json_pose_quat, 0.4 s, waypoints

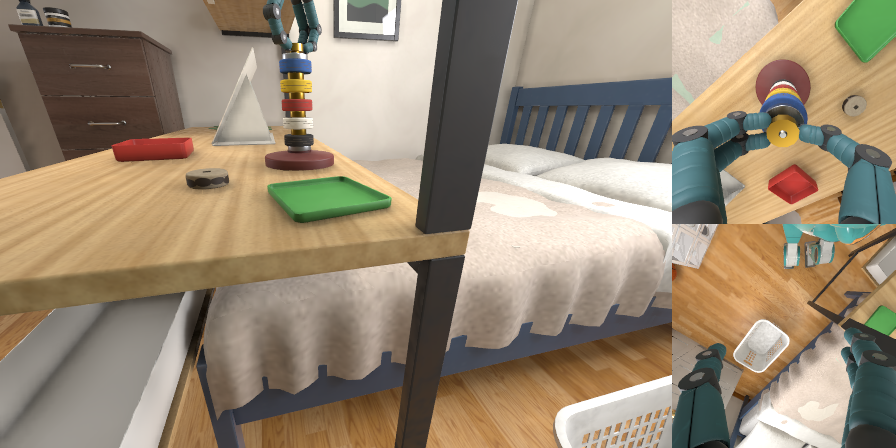R 335 -161 363, 0 0 -100, 0 100 0, 126, tips 0 -75 146, 12 74 147, -12 74 147. L 602 435 198, -1 0 -100, -99 -14 1, 25, tips 0 22 129, 12 -20 130, -12 -20 130. Base. Head 34 23. Camera 168 52 108, 76 52 -39, 56 -83 0
{"right": {"position": [0.335, -0.161, 0.363], "rotation": [0.000, 0.000, -1.000, 0.000], "gripper": 0.126, "thumb": [0.000, -0.075, 0.146], "index": [0.012, 0.074, 0.147], "middle": [-0.012, 0.074, 0.147]}, "left": {"position": [0.602, 0.435, 0.198], "rotation": [0.001, 0.756, -0.654, -0.004], "gripper": 0.025, "thumb": [0.000, 0.022, 0.129], "index": [0.012, -0.020, 0.130], "middle": [-0.012, -0.020, 0.130]}, "base": [0.000, 0.000, 0.000], "head": [0.594, 0.398]}

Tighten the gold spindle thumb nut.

{"left": {"position": [0.602, 0.433, 0.198], "rotation": [-0.001, 0.953, -0.303, -0.004], "gripper": 0.034, "thumb": [0.000, 0.026, 0.129], "index": [0.012, -0.025, 0.130], "middle": [-0.012, -0.024, 0.130]}, "head": [0.592, 0.397]}
